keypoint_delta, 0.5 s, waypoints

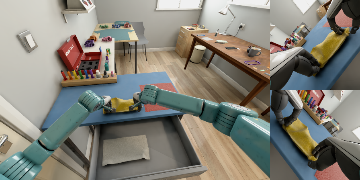R 17 518 422, 0 100 0, -31 0 95, 24, tips 15 27 124, 21 67 125, 4 66 125. L -153 520 399, 0 100 0, -4 0 -100, 0, tips 15 -42 123, 22 -55 125, 4 -54 124. Base. Head -8 42. Camera 1391, 0 67 74, 100 0 0

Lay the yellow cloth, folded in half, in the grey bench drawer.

R499468505502500495499500503t500500500i500501500m500500500 L500500500t502484493i498513495m500502499 B500500500 E499500
